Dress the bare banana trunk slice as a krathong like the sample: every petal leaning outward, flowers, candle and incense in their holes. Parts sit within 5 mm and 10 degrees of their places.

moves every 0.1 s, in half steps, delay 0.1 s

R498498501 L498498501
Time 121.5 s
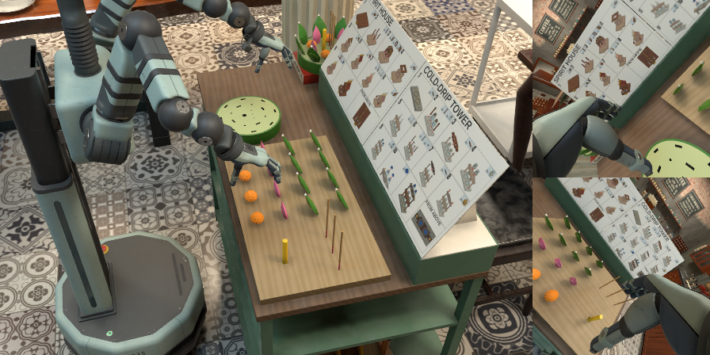C543 R484735505499600500596501527081t513490603i518589604m503590605r489590602e425661540 L496742631500600501404500473081t513510603i518411604m503411605r489410602e407665635

R498494501 L498496501
R497486502e503488501 L497488502e503490501
R496474501e503474501 L496474501e503474501
R496460501e503462501 L496460501e503462501
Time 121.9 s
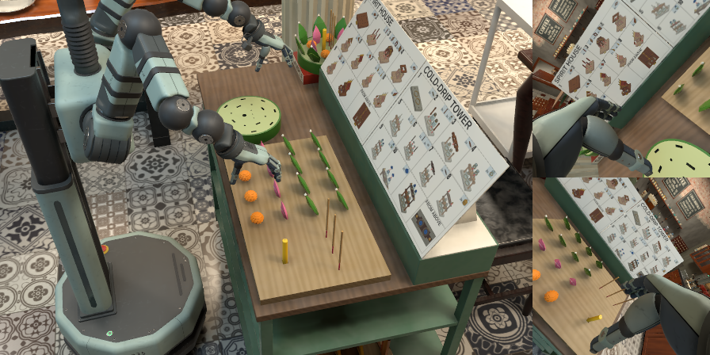C543 R484732505499600500596501527081t513490603i518589604m503590605r489590602e425658540 L497739631500600501404500473081t513510603i518411604m503411605r489410602e407663635

R496452501e500458500 L496452501e503458501
R498442501e496454501 L498442501e500456500
R498446501e498456501 L498448501e500458500
R498454501e501458502 L498454501e502460499
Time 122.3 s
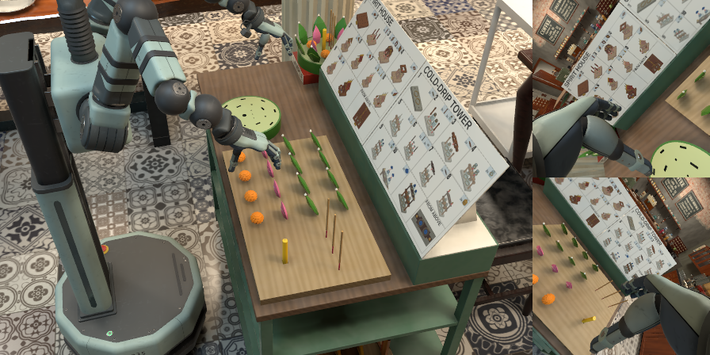C543 R484721504499600500596501527081t513490603i518589604m503590605r489590602e424649540 L496728631500600501404500473081t513510603i518411604m503411605r489410602e406653635

R498458501e503460501 L498458501e503460501
R498460501e503460501 L498460501e503460501
R497458502e503460501 L497458502e503460501
R496456501e503460501 L497458502e503460501
